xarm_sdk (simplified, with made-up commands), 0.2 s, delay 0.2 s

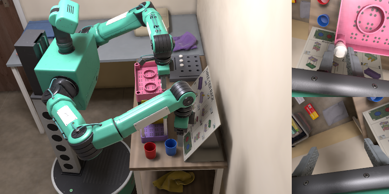R 636 -396 339, -1 0 -100, 6 100 0, 88. L 539 -152 384, 0 1 -100, -19 98 1, 23. Base. Camera 677 -1195 1269, -15 72 -67, 99 15 -7
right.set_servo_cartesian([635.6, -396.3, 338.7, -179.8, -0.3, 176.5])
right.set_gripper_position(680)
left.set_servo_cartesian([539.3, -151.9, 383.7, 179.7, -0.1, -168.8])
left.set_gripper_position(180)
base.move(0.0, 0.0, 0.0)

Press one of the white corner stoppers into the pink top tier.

right.set_servo_cartesian([636.0, -396.0, 338.6, -179.7, -0.3, 176.4])
left.set_servo_cartesian([540.4, -151.8, 355.2, 179.6, -0.2, -168.8])
left.set_gripper_position(0)
base.move(0.2, 0.0, 0.0)
